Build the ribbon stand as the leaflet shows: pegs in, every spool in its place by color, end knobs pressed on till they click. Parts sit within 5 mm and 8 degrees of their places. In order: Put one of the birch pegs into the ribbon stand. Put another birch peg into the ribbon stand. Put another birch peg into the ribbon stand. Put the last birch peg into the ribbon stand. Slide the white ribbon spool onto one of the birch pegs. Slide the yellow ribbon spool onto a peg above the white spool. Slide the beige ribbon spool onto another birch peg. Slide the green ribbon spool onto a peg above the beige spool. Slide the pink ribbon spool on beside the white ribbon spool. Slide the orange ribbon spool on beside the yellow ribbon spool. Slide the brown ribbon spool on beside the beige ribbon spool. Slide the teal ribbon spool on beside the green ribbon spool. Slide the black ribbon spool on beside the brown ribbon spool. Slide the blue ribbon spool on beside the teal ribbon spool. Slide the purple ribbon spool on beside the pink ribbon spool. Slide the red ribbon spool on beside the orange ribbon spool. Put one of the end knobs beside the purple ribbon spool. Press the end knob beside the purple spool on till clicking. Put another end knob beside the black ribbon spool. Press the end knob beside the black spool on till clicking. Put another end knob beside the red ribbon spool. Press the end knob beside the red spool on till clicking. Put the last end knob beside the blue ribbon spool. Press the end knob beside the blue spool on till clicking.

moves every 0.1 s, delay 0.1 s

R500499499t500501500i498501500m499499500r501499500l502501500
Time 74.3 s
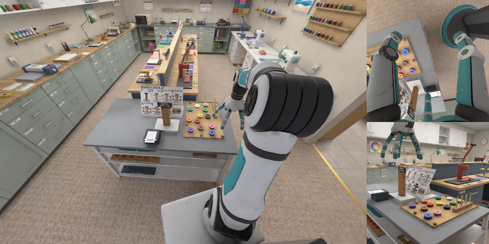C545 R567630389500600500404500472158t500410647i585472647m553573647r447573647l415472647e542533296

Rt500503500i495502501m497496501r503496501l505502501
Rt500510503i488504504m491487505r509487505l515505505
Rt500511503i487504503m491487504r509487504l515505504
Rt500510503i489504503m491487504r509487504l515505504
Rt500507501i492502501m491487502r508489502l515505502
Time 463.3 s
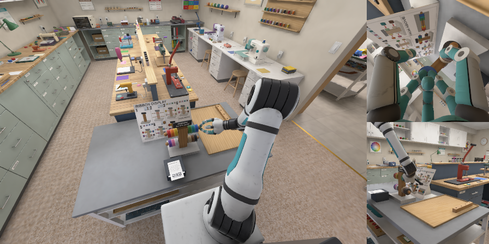C545 R531661399417547531464498407040t500447647i550483647m501510648r513483594l489499648e558550323

R503499499m508493498l508496496
R503499499l511494495
Rm502498499l503498499
Rm498501501l498502501
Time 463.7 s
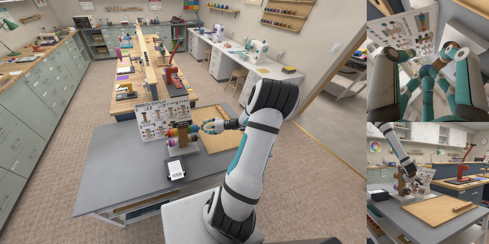C545 R533661399417546530465498406039t500447647i550483647m508504646r513483594l497494645e559550324

Rm497502501l496503502
Rm501507501l493501501
Rm502506501l494499501
Rm503506501l494499501
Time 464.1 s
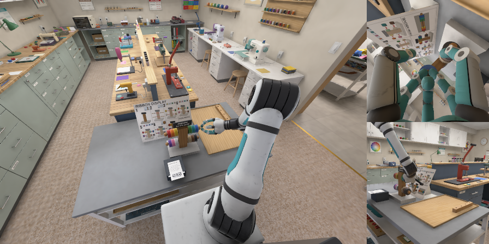C545 R533661399417546530465498406040t500447647i550483647m507508647r513483594l492497646e559550324

Rm504505501l494498501
Rm504505500l494498500
Rm504505500l494498500
Rm504505500l494498500
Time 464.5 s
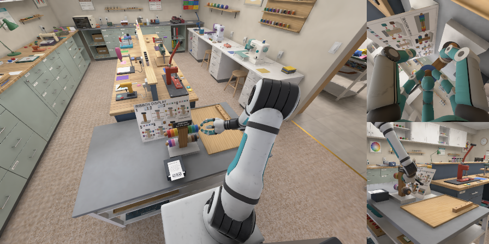C545 R533661399417546530465498406045t500447647i550483647m511514648r513483594l485495647e559550324

Rm504505500l494498500
Rm503505500l494498500
Rm502503499l494498500
Rm501502499
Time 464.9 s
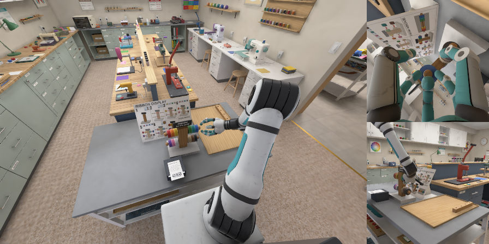C545 R533661399417546530465498406050t500447647i550483647m515520647r513483594l478493646e559550324

hold
hold
R497499498
R494499498
R493499497
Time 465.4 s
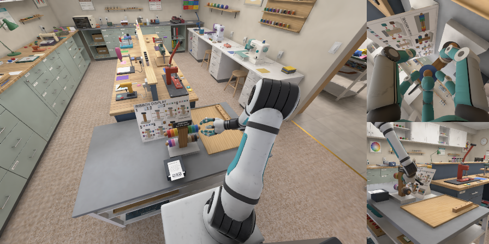C545 R532661399417546530465498406051t500447647i550483647m516521647r513483594l475492647e559550324

R493499497
R493499497
R494498498
R496498498
